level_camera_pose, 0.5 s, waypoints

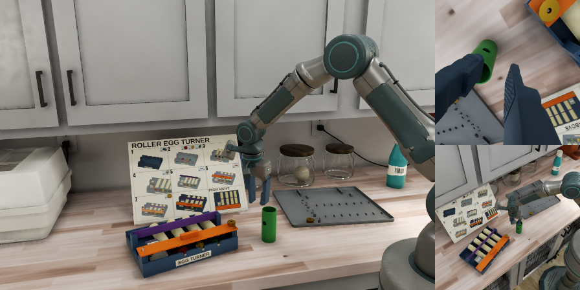R 115 492 1096, 5 99 9, -79 -2 61, 32. Base. Camera 648, -1 26 97, 100 2 0
R529623524505599509421498561032 B500500500

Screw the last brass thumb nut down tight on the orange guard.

R542621530507600507401508486032
